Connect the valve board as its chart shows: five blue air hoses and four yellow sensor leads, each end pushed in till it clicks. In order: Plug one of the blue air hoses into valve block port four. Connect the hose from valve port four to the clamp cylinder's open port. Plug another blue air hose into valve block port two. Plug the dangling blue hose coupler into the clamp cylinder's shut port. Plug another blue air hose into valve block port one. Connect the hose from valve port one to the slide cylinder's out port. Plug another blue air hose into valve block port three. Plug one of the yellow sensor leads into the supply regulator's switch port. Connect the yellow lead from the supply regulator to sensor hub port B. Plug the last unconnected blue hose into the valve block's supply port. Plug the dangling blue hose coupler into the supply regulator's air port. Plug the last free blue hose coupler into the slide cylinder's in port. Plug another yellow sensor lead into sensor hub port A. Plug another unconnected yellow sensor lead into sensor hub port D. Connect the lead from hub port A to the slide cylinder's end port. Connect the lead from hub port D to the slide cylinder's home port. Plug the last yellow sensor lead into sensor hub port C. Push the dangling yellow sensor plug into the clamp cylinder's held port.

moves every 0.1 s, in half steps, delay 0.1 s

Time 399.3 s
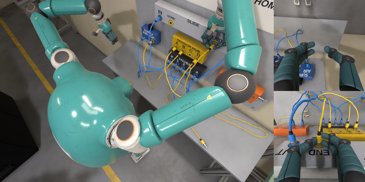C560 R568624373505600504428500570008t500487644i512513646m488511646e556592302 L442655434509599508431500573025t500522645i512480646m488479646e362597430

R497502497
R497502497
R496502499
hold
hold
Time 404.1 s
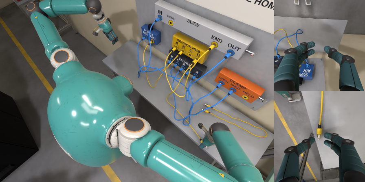C560 R567717288504600499584497553024t500479645i512520646m488521647e550609234 L442655434509599508432500573025t500522645i512480646m488479646e362596430

R496532507500506500500
R499528501
R500522500
R500516500
R500510500500500500500
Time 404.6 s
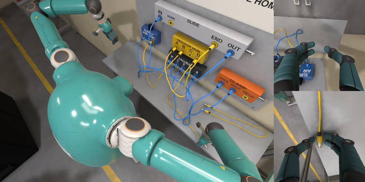C560 R566724290504600499588497548024t500479645i512520646m488521647e554614238 L442655434509599508432500573025t500522645i512480646m488479646e362596430

Rt500503501i500496501m500494500
R501510501
Rt500503501m500494500
Rt500505500i500494500m500494500
Rt500505500i500494500m500494500
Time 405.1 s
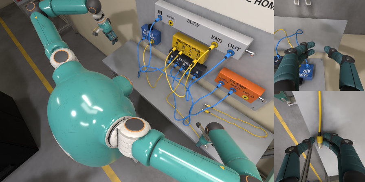C560 R566724290504600499588497548019t500480646i512518647m488515647e554614238 L442655434509599508432500573025t500522645i512480646m488479646e362596430

Rt500505500i500494500m500494500
Rt500502500i500494500m500497500
Rt500499500i500494500m500499499
Rt500501500i500498500m500497499
Rt500509497i500494498m500492497
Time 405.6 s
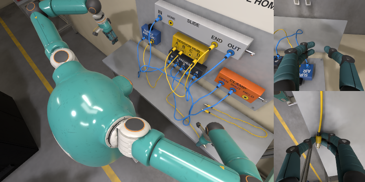C560 R566724290504600499588497548013t500481646i512512647m488511647e554614239 L442655434509599508432500573025t500522645i512480646m488479646e362596430

Rt500517494i500489495m500487495
Rt500521491i500485493m500484493
R501508499
R503504500
R503496500i500487494
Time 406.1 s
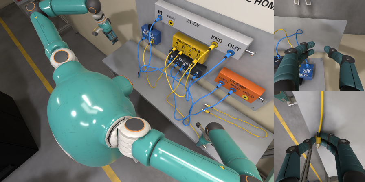C560 R566724290504600499588498548009t500483645i512510646m488509647e554614238 L442655434509599508431500573025t500522645i512480646m488479646e362596430

R503488500
R501480501t500516494i500489495m500487494
R500472500t500513495i500491496m500489495
R500470500
R500472500
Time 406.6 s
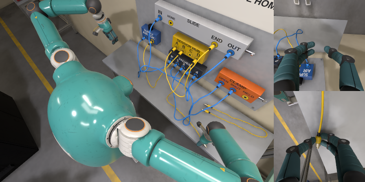C560 R566719290504600499588497548009t500483645i512511646m488509647e552611236 L442655434509599508432500573025t500522645i512480646m488479646e362596430

R500480500
hold
hold
hold
hold
R499516499
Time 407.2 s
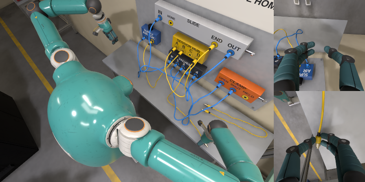C560 R566716290504600499588497548009t500483645i512511646m488509647e551610235 L442655434509599508432500573025t500522645i512480646m488479646e362596430

R499532499
R500536500
R500530500t500510496i500493497m500491496
R500518500t500503499i500498499m500497499
Rt500499500i500501500m500501500
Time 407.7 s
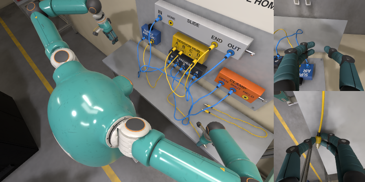C560 R566723290504600499588497548010t500483645i512511646m488509647e553614238 L442655434509599508432500573025t500522645i512480646m488479646e362596430

Rt500498500i500502500m500502500
Rt500497500i500503500m500503500
Rt500497500i500504500m500504500
Ri500505500m500505500
Rt500501500m500507500
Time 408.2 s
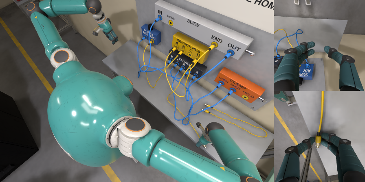C560 R566723290504600499588497548018t500479645i512515646m488513647e553614238 L442655434509599508432500573025t500522645i512480646m488479646e362596430

R500500500500502500500i500503500
R498500496500514500500
R498500490500524500500m500501500
R498506493500518500500i500501500
R500514497
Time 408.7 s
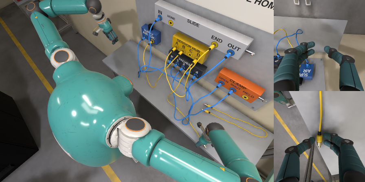C560 R566723289504600498592497540021t500480645i512518646m488519647e553613237 L442655434509599508432500573025t500522645i512480646m488479646e362596430

R500512500
Ri500497501m500496500
Rm500495500
hold
Rt500501500i500496501m500495500
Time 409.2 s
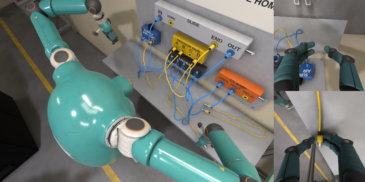C560 R566724289505600499593496537020t500479646i512517646m488516647e553614237 L442655434509599508432500573025t500522645i512480646m488479646e362596430

Rm500495500
Ri500496500m500495500
Ri500495500m500495500
Rm500495500
Rm500495500
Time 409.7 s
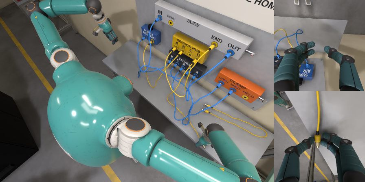C560 R566724289505600499593496537017t500479646i512515646m488510647e553614237 L442655434509599508432500573025t500522645i512480646m488479646e362596430

Ri500496501m500499500
Ri500496500
Ri500495500
hold
Ri500495500
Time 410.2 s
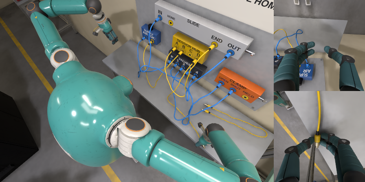C560 R566724289505600499593496537014t500478646i512510646m488508647e553614237 L442655434509599508432500573025t500522645i512480646m488479646e362596430

Rt500506498i500498499m500496498
Rt500513495i500493497m500491496
Rt500520492i500488495m500486494
Rt500521491i500487494m500485493
Rt500520492i500488495
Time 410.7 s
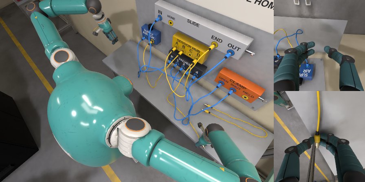C560 R566724289504600499593497537010t500480645i512509645m488507646e553614237 L442655434509599508432500573025t500522645i512480646m488479646e362596430

R500504500
R500498500m500486494
R500490500
R500482500
R500476500
R500472500
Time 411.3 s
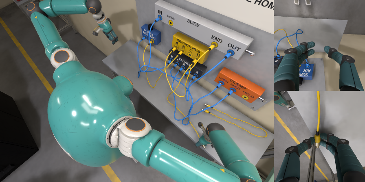C560 R566721288504600498593497537010t500481645i512509646m488507646e552612236 L442655434509599508432500573025t500522645i512480646m488479646e362596430

R500472500
R501474499
R500484500
R500496500
hold
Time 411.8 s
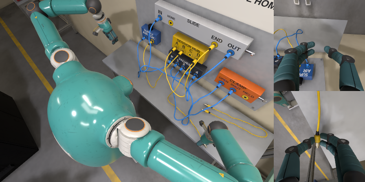C560 R566716289504600498593497537010t500481645i512509646m488507646e550609234 L442655434509599508432500573025t500522645i512480646m488479646e362596430

hold
R490482505500494500500t500522490i500485493m500483491
R482462511500486500500t500524489i500483492m500481490
R475446515500476500500
R470438518499468501500
R468434520497464500500m500481490
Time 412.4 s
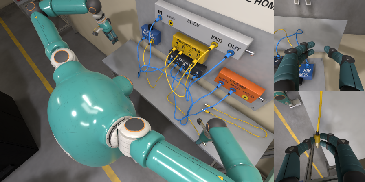C560 R562707291504600499587497549009t500481645i512509645m488507646e547605231 L442655434509599508432500573025t500522645i512480646m488479646e362596430

R470434518497462500500
R470436518499464501500
R470436518499464501500
R470436518499462501500
R470436518499462501500
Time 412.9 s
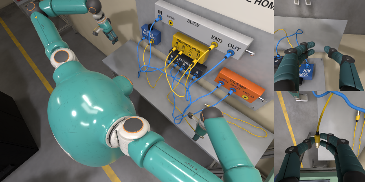C560 R553689296505600499565498576009t500481645i512509645m488507646e544600229 L442655434509599508432500573025t500522645i512480646m488479646e362596430

R470438521500464500500
R469440526500464500500
R467442530499464501500
R468444533499464501500
R466446537499462501500
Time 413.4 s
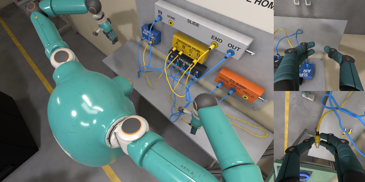C560 R545673303505600500535498594009t500481645i512509646m488507646e544598231 L442655434509599508432500573025t500522645i512480646m488479646e362596430

R466450540499462501500
R465452544500464500500
R465456547500464500500
R464458551500464500500
R467462554499464501500
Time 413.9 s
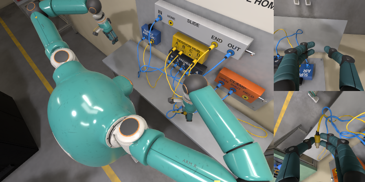C560 R536659314505600501500499600009t500481645i512509646m488507646e552597244 L442655434509599508432500573025t500522645i512480646m488479646e362596430

R467462554499464501500
R466464553500464500500
R464462554500462500500
R466464553500464500500
R466462555500464500500
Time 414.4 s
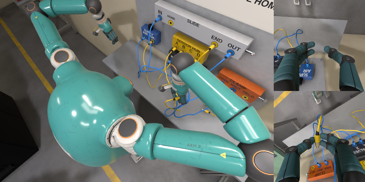C560 R526649329505600502466500594009t500481645i512509646m488507646e559595264 L442655434509599508432500573025t500522645i512480646m488479646e362596430

R466464555500462500500
R464462554500462500500
R464462554500464500500
R462458560500468500500
R459454566501474499500
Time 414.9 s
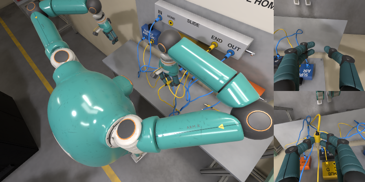C560 R517638344505600503436500577009t500481645i512509645m488507646e558591286 L442655434509599508432500573025t500522645i512480646m488479646e362596430

R456452569501482499500
R456454569
R459456568500496500500e464468575
R464458572e461470570
R472462578e459480568
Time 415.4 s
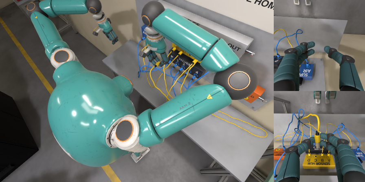C560 R507627361505600504428501569009t500481645i512509645m488507646e552585304 L442655434509599508431500573025t500522645i512480646m488479646e362596430

R483464584e456482563
R497480589
R510488590
R523494588
R530502586
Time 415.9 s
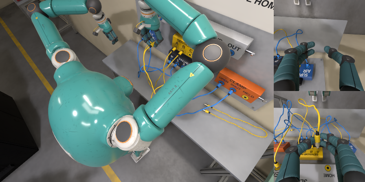C560 R505619387504600504428501569009t500481645i512509645m488507646e539583325 L442655434509599508431500573025t500522645i512480646m488479646e362597430

R537508585
R539510585
R541512580
R540514569
R536516549
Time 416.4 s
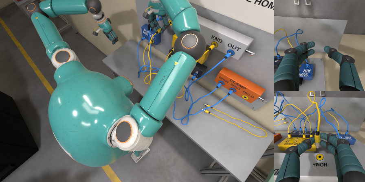C560 R515621409504600504428500569009t500481645i512509645m488507646e528587339 L442655434509599508431500573025t500522645i512480646m488479646e362597430

R528514531
R516508515
R507504507500502500500
hold
R500500500501500499500
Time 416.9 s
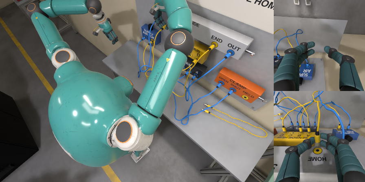C560 R520623415504600504428500569009t500481645i512509645m488507646e524589342 L442655434509599508432500573025t500522645i512480646m488479646e362597430

hold
hold
hold
hold
hold
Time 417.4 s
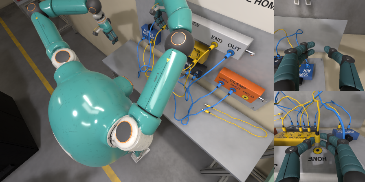C560 R520623415505600505428500569009t500481645i512509645m488507646e525589342 L442655434509599508432500573025t500522645i512480646m488479646e362597430

hold
hold
R501500501
R505500507
R509500511500502500500
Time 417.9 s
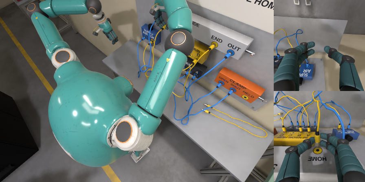C560 R520623415505600505428500569009t500481645i512509645m488507646e525589342 L442655434509599508432500573025t500522645i512480646m488479646e362597430

R510502509
R509504508
R507504507
R507504507
R507502507
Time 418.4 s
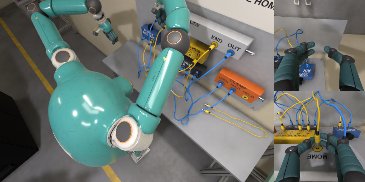C560 R523624417505600505428500570009t500481645i512509645m488507646e522590344 L442655434509599508432500573025t500522645i512480646m488479646e362597430

R506502508
hold
R503500503
hold
hold
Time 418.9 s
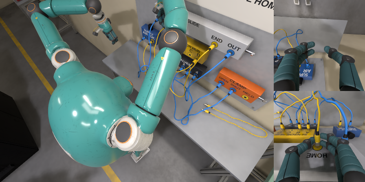C560 R524624418505600505428500570009t500481645i512509645m488507646e520590345 L442655434509599508432500573025t500522645i512480646m488479646e362597430

R504500504t500532483i500477488m500475486
R509502508t500533481i500476487m500474485
R515502511i500475486m500473484
R518502513t500533481
R519504515
R519504515
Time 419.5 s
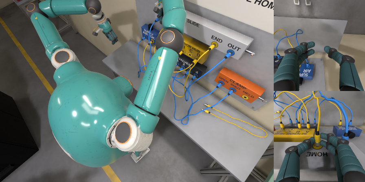C560 R525624419505600504428500570009t500482645i512509645m488507646e516591348 L442655433509599509432500573025t500522645i512480646m488479646e362597430

R516504512
hold
hold
hold
R512504508
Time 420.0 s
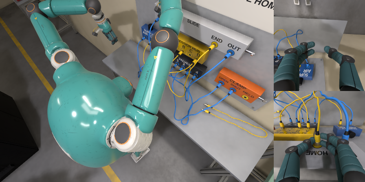C560 R525624420504600504428500569009t500482645i512509645m488507646e514591348 L442655433509599509432500573025t500522645i512480646m488479646e362597430

R506502503
R501502499
R496502496
R496500496
hold
